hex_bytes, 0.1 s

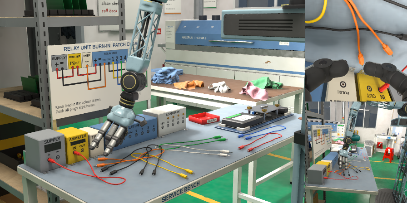R -166 512 1541, -32 95 0, -34 -12 -93, 22, tips 0 -24 158, 30 122 159, 0 22 160, -30 123 159. Base. Camera 571, 0 21 98, 100 1 0

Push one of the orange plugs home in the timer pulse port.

7F7801803800800800DA8800800800800800800800800800800800800800800800
